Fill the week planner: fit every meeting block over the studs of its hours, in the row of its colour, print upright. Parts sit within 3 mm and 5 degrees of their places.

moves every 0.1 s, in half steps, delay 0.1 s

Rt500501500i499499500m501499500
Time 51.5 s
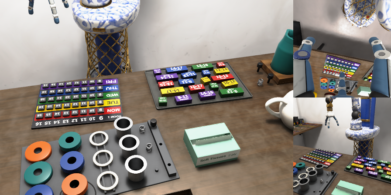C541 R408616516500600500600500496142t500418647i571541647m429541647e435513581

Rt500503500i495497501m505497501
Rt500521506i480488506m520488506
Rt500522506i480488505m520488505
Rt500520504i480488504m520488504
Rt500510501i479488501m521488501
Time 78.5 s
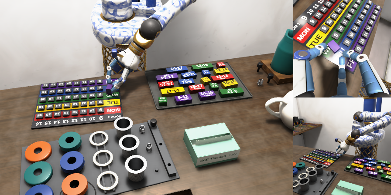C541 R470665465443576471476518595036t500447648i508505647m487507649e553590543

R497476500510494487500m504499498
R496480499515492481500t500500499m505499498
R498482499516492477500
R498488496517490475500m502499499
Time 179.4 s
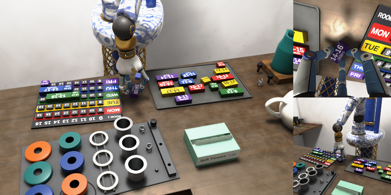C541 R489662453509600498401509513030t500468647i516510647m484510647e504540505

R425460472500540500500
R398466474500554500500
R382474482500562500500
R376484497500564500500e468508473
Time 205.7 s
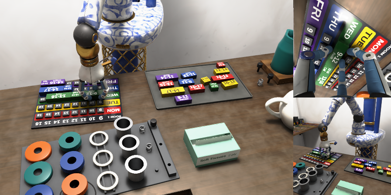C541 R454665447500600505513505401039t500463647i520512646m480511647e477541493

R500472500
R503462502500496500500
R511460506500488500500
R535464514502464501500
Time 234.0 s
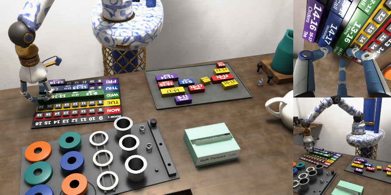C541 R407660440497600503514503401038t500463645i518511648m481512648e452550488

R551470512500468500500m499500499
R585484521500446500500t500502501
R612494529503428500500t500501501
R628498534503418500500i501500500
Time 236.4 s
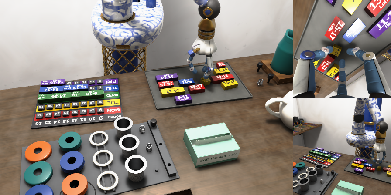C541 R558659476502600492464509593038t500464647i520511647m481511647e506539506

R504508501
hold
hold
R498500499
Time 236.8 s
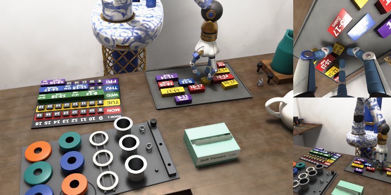C541 R560661476503600491460509591038t500464647i520511647m481511647e507541506

hold
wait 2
Rt500496500i494497500m506496500
hold
Rt500497500
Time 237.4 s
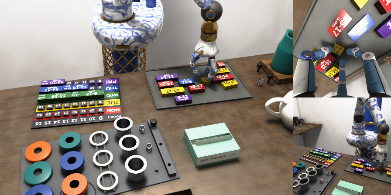C541 R560662476503600491460509591036t500462647i518510647m483510647e507541506

Ri497498500
hold
hold
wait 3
R500506500
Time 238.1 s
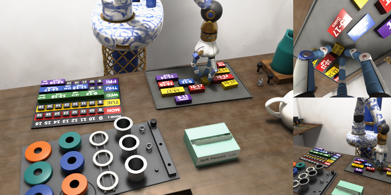C541 R560662476503600491460509591031t500461647i513508647m487508647e507541506

R500514500502498501500
R498516499
R498516499
R499512502
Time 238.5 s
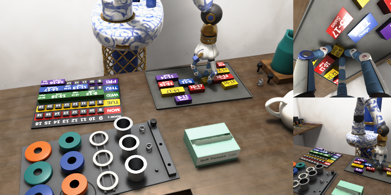C541 R560664476503600492460509591031t500461647i513508647m487508647e508543504

R500508500
R500504500
hold
hold
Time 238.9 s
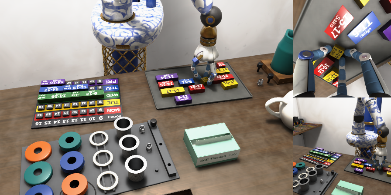C541 R560666476503600492459509591031t500461647i513508647m487508647e509544504

Rt500505500i498499500m502499500
hold
hold
Rt500504499m501499499
Rt500506499i499499499m502499498
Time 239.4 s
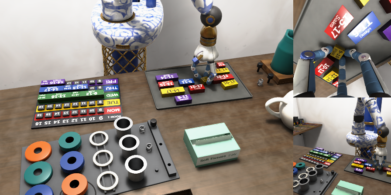C541 R560666476503600492460509591027t500464647i512507647m488507647e509544504

Rt500508499m502498498
Rt500509499i498497498m502497498
Rt500509498m502496498
Ri498495497m502494498
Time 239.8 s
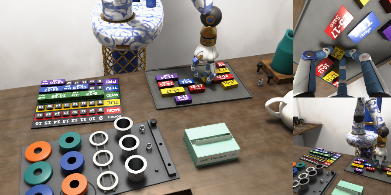C541 R560666476503600492460509591025t500467647i512508647m488508646e509544504

Rt500507497i498494498m502493499
hold
hold
R500488500
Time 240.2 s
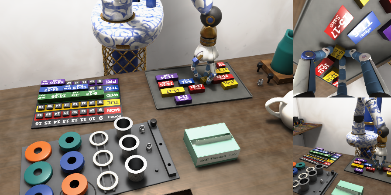C541 R560666476503600492460509591025t500466647i512507646m488507647e509544504

R498474499
R494462498500504500500
R486456495500514500500
R464456485500536500500
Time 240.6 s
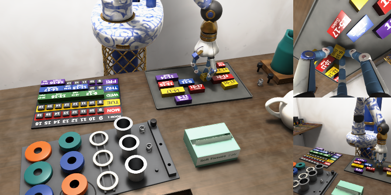C541 R559660475503600492462509592025t500466646i512507646m488507647e507541505

R438460475500560500500
R420468466500580500500e473466525
R410480460502592501500e477474520
R405488459502596501500
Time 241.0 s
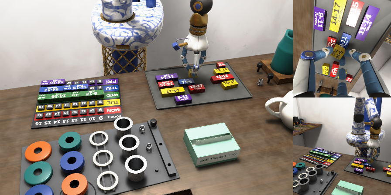C541 R545652470499600491512509599025t500466646i512507646m488507647e500533510

R404494458500596503500
R405498459500594503500
R405498459500596503500
R402498459500596503500
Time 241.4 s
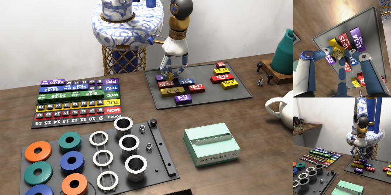C541 R523651461493600495576508565025t500466646i512507646m488507647e495530511

R404500458499596502500
R404500458500596500500
R405500459502596501500
R404500458500596503500e486512476
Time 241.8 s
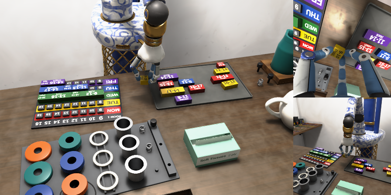C541 R504651454492600501600508505025t500466646i512507646m488507647e490531508

R402500459499594502500e485516473
R402502459500596500500e479520468
R404508461500594500500
R408518461499588502500
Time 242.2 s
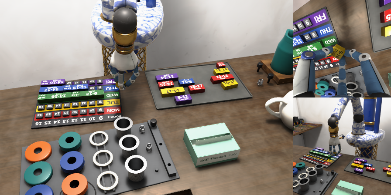C541 R479651444495600508570509429025t500466646i512507646m488507647e486535502

R417524466499580502500
R435526472500564500500
R454524482500546500500
R473518489499526502500
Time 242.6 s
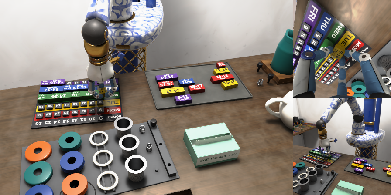C541 R462657438500600510521510403025t500466646i512507646m488507647e480542493

R491512495497510500500
R497508500
hold
R500500500500500500500
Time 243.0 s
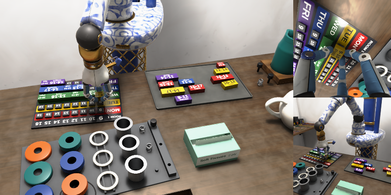C541 R460659437500600509513509401025t500466646i512507646m488507647e479544491

hold
R500500500
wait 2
R503506500496498505500
R503512500494498508500
R503514500
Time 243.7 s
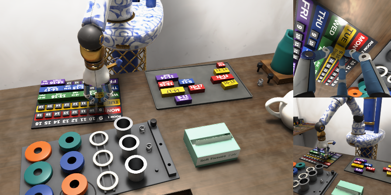C541 R460660437498600507514507401025t500466646i512507646m488507647e479545491

R500514500
R497510500
R500506500
R502504501
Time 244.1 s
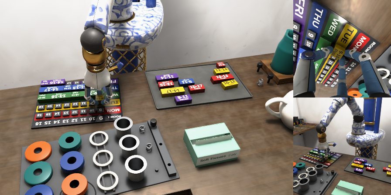C541 R460663437497600506514507401025t500466646i512507646m488507647e480546490

R500504500
hold
hold
hold
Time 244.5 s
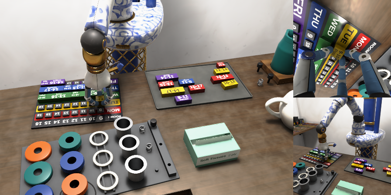C541 R460664437497600506514507401025t500466646i512507646m488507647e480546490

Rt500497500i506503499m494503499
Rt500495500
Rt500494500i506503499m494503499
Rt500494500i507504500m493504501
Rt500495500i504503501m497502501
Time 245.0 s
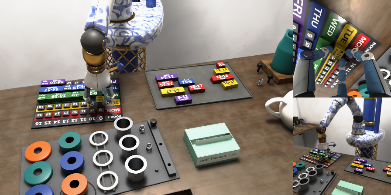C541 R460664437497600506514507401034t500464646i517510645m483510646e480546490

Rt500497501i502501501m499501501
Rt500499502m501499501
Rt500501502
Rt500502502m501499500
Rt500502501
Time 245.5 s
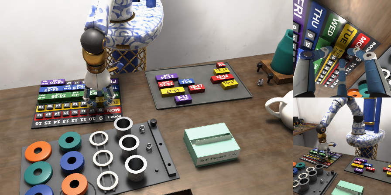C541 R460663437497600506514507401038t500464647i520512646m481511648e480546490

Rt500501500
Rt500499499
R500498500t500497497
R500486500t500495497
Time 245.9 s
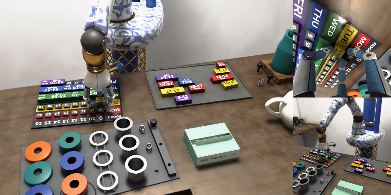C541 R460664437497600506514507401037t500466647i520512646m481511647e480546490

R502474501t500496498
R506464502500496500500t500500501
R515460504500486500500t500502502m499501500
R544468512500464500500
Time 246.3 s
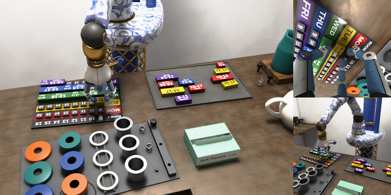C541 R461657437497600506516507402039t500462645i520512646m481511647e481543492

R577480522500442500500
R602490529500424500500t500501500m500500499e535476533
R614498533501410498500m500500499e538480532
R618500534501406498500
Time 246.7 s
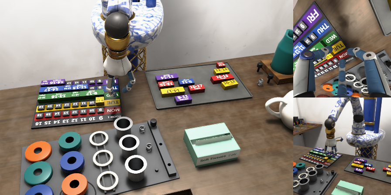C541 R476654441494600504554506416039t500464646i520512646m481511647e486537499

R620500535501406498500
R620498535501408498500
R619500537501408498500
R617500535501408498500
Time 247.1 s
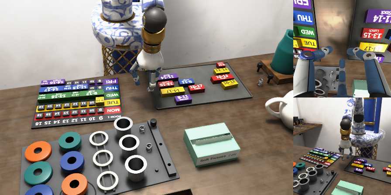C541 R507654449494600500598506482038t500464646i520512646m481511646e493535504

R618500534501408498500
R620500535501408498500
R618500534501408498500
R618500534501408498500
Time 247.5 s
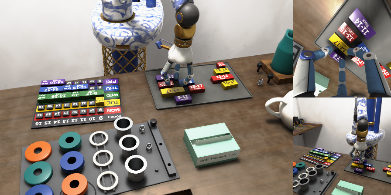C541 R533654456495600496586506551038t500464646i520512646m481511646e500536506

R618500534501408498500e541526499
R617502535500408500500
R617506535500408500500
R609512532501414498500
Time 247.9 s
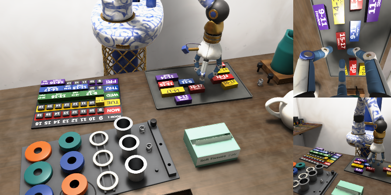C541 R560654463498600495530506595038t500464646i520512646m481511646e509542505

R600518527501422498500
R578522523500438497500
R556522516500456497500
R531518509498474499500
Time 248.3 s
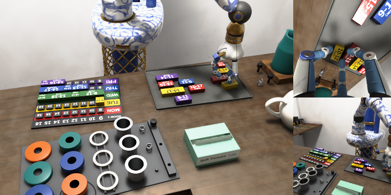C541 R581658468500600495476505597038t500464646i520512646m481511646e518553503

R512514504498490499500
hold
R500502500
R500502500500500500500
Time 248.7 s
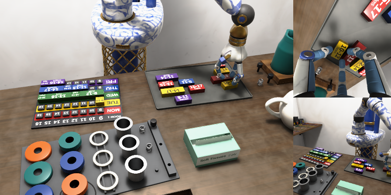C541 R583661469501600495468505595038t500464646i520512646m481511646e520556502

hold
hold
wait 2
R497494510510500503500
R493490522521500506500
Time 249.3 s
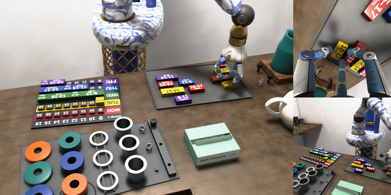C541 R584661469501600495468505595038t500464646i520512646m481511646e520557502

R492490524522500507500
R492492527522500507500
R491496531525500510500
R489500530527500511500
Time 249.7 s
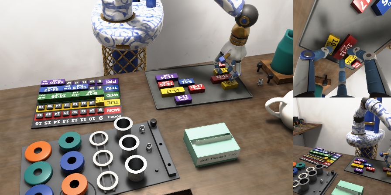C541 R582659475497599511468489594038t500464646i520512646m481511646e519560499

R494508518518500506500
R498514506
R499512502
R500508500
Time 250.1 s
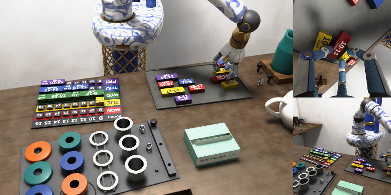C541 R581660479492597524469475592038t500464646i520512646m481511646e520565497

R500502497
R502500494
R504500488
R507500485
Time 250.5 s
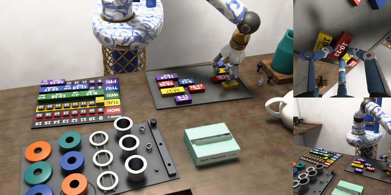C541 R581662479492597524469475592038t500464646i520512646m481511646e520566496

R505500486t500499501
R504500488
R502498491
R500496497
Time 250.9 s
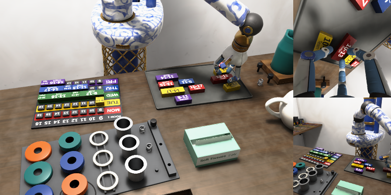C541 R582661475492597524469475592038t500465647i520512646m481511646e521569496

R499490502
R499484502498500499500
R505488491488500496500
R508498481478500493500
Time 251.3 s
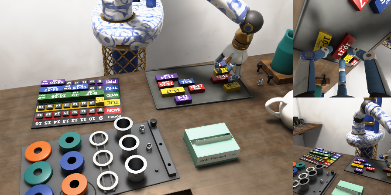C541 R582659475493597522469477592039t500464647i520512646m481511646e521567496

R508502476475500490500t500500499
R510504475473500489500
R508508473472500491500
R507508478472500491500
